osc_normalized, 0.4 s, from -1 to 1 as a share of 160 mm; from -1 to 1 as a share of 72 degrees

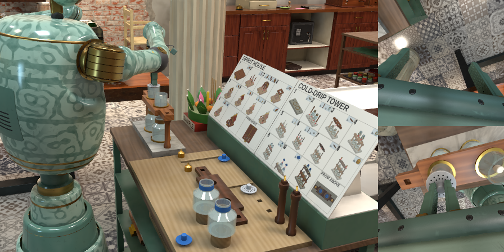R 547 71 1004, 0 1 -100, -47 -88 0, 14. L 375 397 1064, 0 0 -100, -43 90 0, 110. Base. Camera -686 -1237 1520, 69 62 -37, 67 -74 2

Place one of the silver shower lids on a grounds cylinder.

[0.000, -0.003, -0.019, 0.000, 0.000, 0.000, 0.87, 0.000, 0.000, 0.000, 0.000, 0.000, 0.000, -1.00, 0.000, 0.000, 0.000]
